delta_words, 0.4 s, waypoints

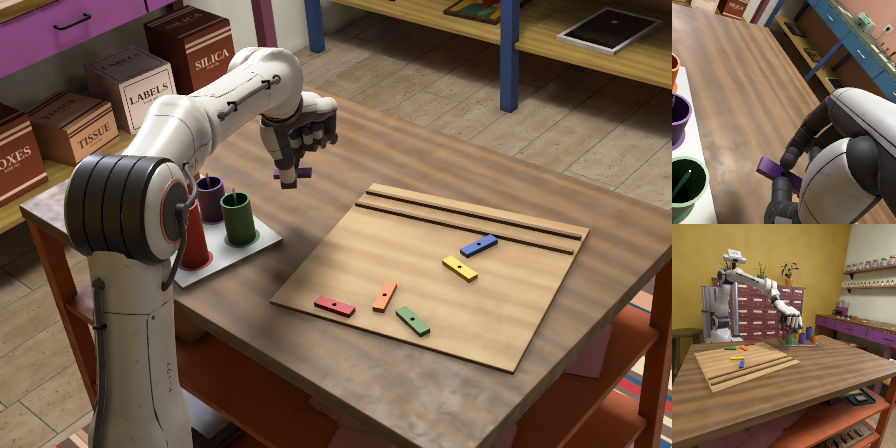R -144 802 1296, 3 100 6, 14 -7 99, 3, tips 24 48 154, 26 81 157, 9 64 89, -14 60 80, -31 60 72. Base. Camera 902, -6 57 82, 100 10 0

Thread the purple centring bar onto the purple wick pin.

R left 55 up 12 away 15 ccw 16 tipleft 1 close 3t501509497i501492496m500499500r500500500l501500500 B500500500
